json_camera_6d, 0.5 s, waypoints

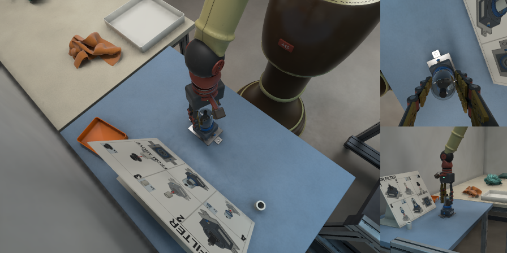R 48 -27 697, 7 42 91, -90 42 -13, 55. Base. Camera 717, -6 -42 -90
{"arm": {"position": [0.048, -0.027, 0.697], "rotation": [0.436, 0.804, -0.404, -0.897, 0.422, -0.128], "gripper": 0.055}, "base": [0.000, 0.000, 0.000]}

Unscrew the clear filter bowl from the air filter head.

{"arm": {"position": [0.049, -0.027, 0.697], "rotation": [-0.515, 0.792, -0.327, -0.854, -0.445, 0.269], "gripper": 0.015}, "base": [0.000, 0.000, 0.000]}
